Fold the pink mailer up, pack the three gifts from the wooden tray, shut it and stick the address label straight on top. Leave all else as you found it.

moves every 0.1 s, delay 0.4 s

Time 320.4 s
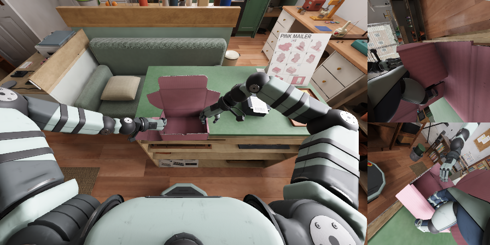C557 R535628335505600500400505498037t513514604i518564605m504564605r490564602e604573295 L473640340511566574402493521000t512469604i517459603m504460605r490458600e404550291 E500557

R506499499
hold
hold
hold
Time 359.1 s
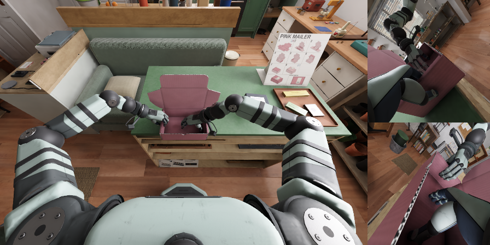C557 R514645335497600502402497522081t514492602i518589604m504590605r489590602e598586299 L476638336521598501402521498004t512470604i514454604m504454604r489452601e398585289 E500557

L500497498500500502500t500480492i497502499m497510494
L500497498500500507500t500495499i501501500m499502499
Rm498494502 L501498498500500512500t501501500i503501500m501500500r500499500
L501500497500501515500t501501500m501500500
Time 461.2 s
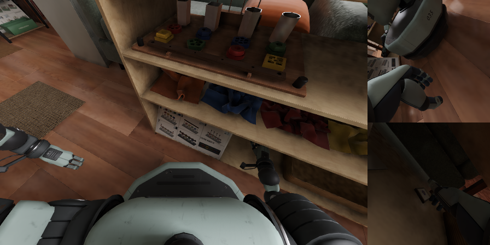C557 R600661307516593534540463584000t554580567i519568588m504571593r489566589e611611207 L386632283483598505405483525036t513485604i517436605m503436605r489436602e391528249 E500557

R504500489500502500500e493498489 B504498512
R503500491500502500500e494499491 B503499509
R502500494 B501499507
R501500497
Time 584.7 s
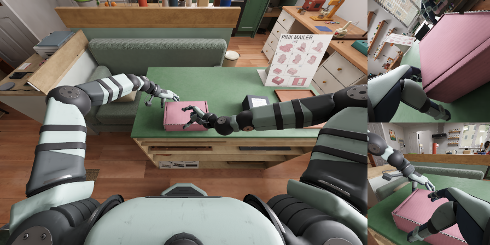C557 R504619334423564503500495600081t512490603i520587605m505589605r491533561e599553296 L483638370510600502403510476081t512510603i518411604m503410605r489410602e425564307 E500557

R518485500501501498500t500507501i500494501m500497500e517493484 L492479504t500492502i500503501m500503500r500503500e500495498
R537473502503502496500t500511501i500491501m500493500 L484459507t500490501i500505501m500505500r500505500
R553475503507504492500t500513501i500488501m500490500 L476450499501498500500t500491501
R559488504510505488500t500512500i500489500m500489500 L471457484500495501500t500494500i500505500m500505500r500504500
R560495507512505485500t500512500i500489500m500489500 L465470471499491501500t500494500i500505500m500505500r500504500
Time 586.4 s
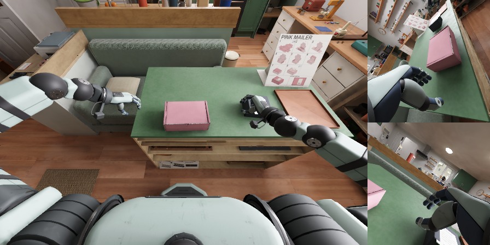C557 R576610346472582550505449586028t512519604i520558605m505560605r491534555e630579243 L442611337503600502421504439046t512487604i517429605m504428605r489425602e384552264 E500557

R514500501t500497501 L490498490499497501500t500497500i500505500m500505500r500505500
L498499499t500497500i500505500m500505500r500505500
Ri500501500 L500500500499500500500t500497500i500505500m500505500r500505500
R499499499 L500499499t500497500i500505500m500505500r500505500
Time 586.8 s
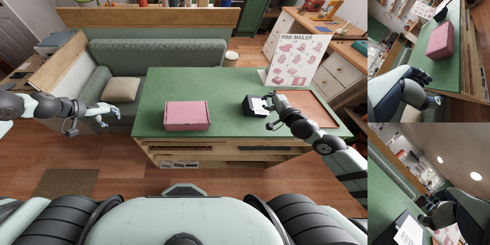C557 R602610351494576565499435576020t513524604i520556605m505556605r492534555e629589233 L426607319500600501434501425037t512484604i517435605m504433605r490429602e377567246 E500557

Lt500497500i500505500m500505500r500506500
Lt500496500i500505500m500505500r500506500
Lt500496500i500505500m500505500r500506500
L500499500t500496500i500505500m500505500r500506500
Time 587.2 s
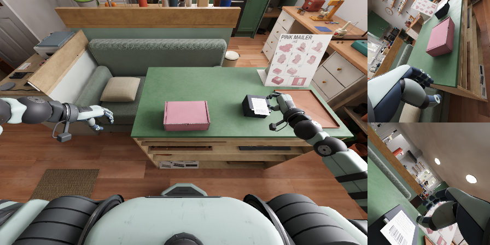C557 R605610351497574567498433574024t513521604i520558605m505558605r491534555e628590232 L423607317500600500436500423028t512481604i517441605m504439605r490436602e376570244 E500557

Lt500496500i500505500m500505500r500506500
Lt500496500i500505500m500505500r500506500
Lt500496500i500505500m500505500r500506500
L499499499t500495500i500505500m500505500r500506500
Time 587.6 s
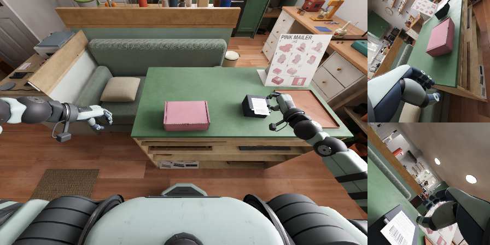C557 R605610351497574567498433574024t513521605i520558605m505558605r491534555e628590232 L424606317500600500436500423018t512477604i517447605m504445605r490442603e376570244 E500557

Lt500495500i500506500m500505500r500506500
L500499499t500495500m500506500r500506499 B497505495
Lt500495500 B491516483
Lt500495500r500503500 B484530468
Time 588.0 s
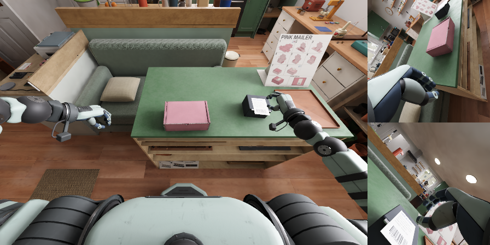C557 R605610351497574567498433574024t513521605i520558605m505558605r491534555e628590232 L424606317500600500436500423008t513473605i517453606m504451606r490450603e376569244 E500557

Lt500496499i500503499m500502499 B480539459
Lt501486494i499509496m500504497r500501500 B480540459
R497498499500500499500 Lt501488495i500508497m500503498 B484530469
Lt501494498i500504498m500501499 B492515484
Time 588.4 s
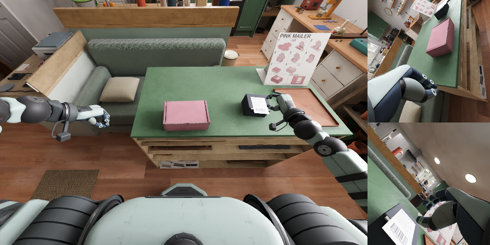C557 R605611351497574567498433574024t513521605i520558605m505558605r491534555e627590231 L423606317499600499436499423000t513468605i517457606m504458606r489456602e375569243 E500557

Lt501497499i500503499
Lt501498499i499502499
Lm500501500
Li500503499
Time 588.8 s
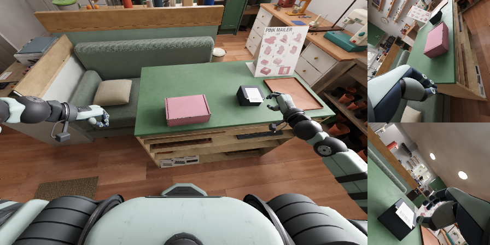C557 R606609352498574567497433574024t513521605i520558605m505558605r491534555e630590234 L424606318500600500436500423000t512464604i517458605m503460604r490458602e378570246 E500557

hold
R498498497
hold
hold
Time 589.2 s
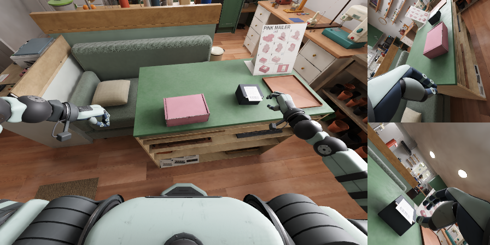C557 R605611351497574567498433574024t513521605i520558605m505558605r491534555e627590232 L423606317499600499436499423000t512465604i517457605m503459605r490458602e375569243 E500557

hold
hold
Lt501496499i499503499
Re503489500
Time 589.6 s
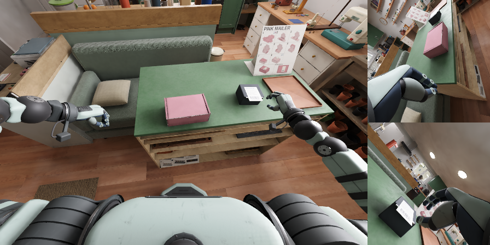C557 R605610351498574567497433574024t513521605i520558605m505558605r491534555e629590232 L424606317500600500436500423000t512465604i518458605m503459605r490458602e377569244 E500557

Re504483502
Re504483502
Re503486503
Re502488504
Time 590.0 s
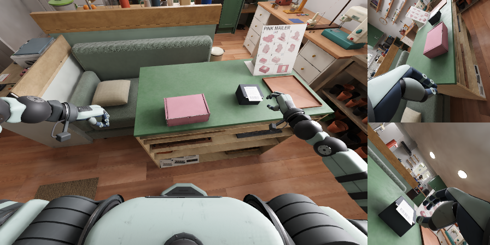C557 R605610351498574567497433574024t513521605i520558605m505558605r491534555e628590232 L423606317500600500436500423000t512465604i518458606m503459605r490458602e376569244 E500557

Re502489502 Li500503499
R499504502502500500500
R499517510507501500500 Lt500497499
R500528516512502500500
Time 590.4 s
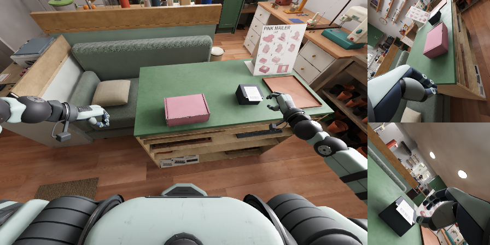C557 R605610351498574567497433574024t513521605i520558605m505558605r491534555e630584233 L423606317500600500436500423000t512465604i517457606m503459605r490458602e376569244 E500557

R501533518514502500500
R501532518515501500500e489491574 Le500500499
R499525519513501500500
R497519519509501501500
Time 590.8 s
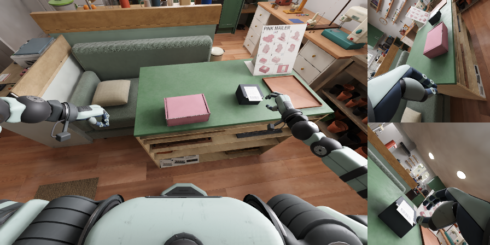C557 R605612353498571570498430571024t513521605i520558605m505558605r491534555e630579237 L423606317500600500436500423000t512465604i518457606m503459605r490458602e376569244 E500557

R498508518506501501500 Lt501496499i500503499
R499503516
R500501516
R500500515
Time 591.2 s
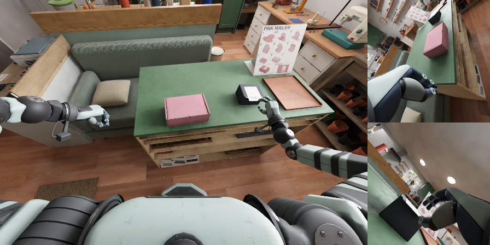C557 R605626361499557582499418557024t513521605i520558605m505558605r491534555e626576263 L423606317500600500436499423000t512465604i518458606m503459605r490458602e376569244 E500557

R500500510
hold
hold
hold
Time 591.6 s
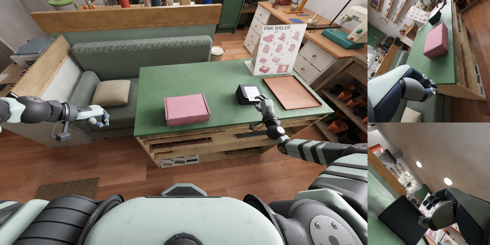C557 R605628369499553585500415553024t513521605i520558605m505558605r491534555e622579274 L423606317500600500436500423000t512465604i518458606m503459605r490458602e376570244 E500557

hold
Rt500505500i498496500m498496500
R500499499t501515499i498494501m498492500
Ri498494500m498492499
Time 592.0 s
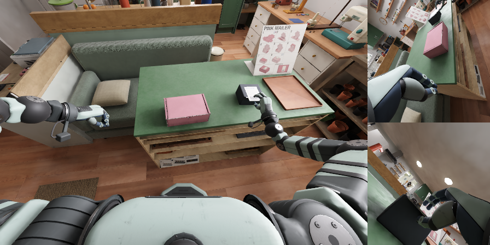C557 R605628372499553585500415553024t513521605i520558605m505558605r491534555e621580275 L423606317500600500436500423000t512465604i518458606m503459605r490458602e376569244 E500557

Rt501511499i499493499m500491498
Ri499491498m500491497
Ri500491498
Ri500493498m500492497
